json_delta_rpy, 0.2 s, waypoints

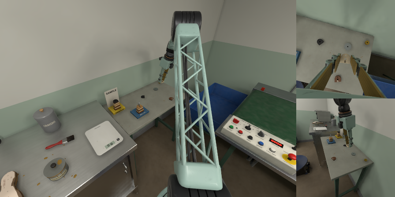R 801 -711 160, 26 1 -97, 12 -99 2, 44. Camera 45 152 779, 59 -53 -60, -67 -74 0

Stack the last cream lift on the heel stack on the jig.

{"arm": {"position": {"x": -15.3, "y": 60.8, "z": 26.0}, "rotation": {"roll": 1.0, "pitch": 1.1, "yaw": -1.0}, "grip": 0.20}}
